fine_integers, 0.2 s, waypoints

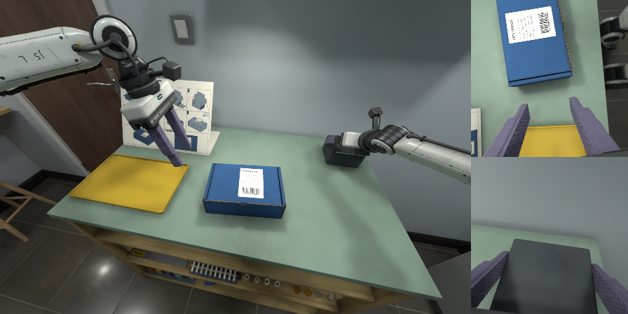R 776 -329 892, 78 -4 -63, -5 -100 0, 120. L 470 215 1021, 2 -24 -97, -100 -6 -1, 60. Base. Head 10 42. Camera 155 13 1318, 73 13 -67, 17 -98 0
77588,-32941,89230,28147,-697,13473,11980,46964,21507,102082,21633,-20347,2702,6038,0,0,0,1736,7345

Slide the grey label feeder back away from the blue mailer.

80773,-35157,90557,28041,-269,13936,10000,46761,21579,102164,21625,-20346,2737,6038,-9,-4,-1,1738,7345
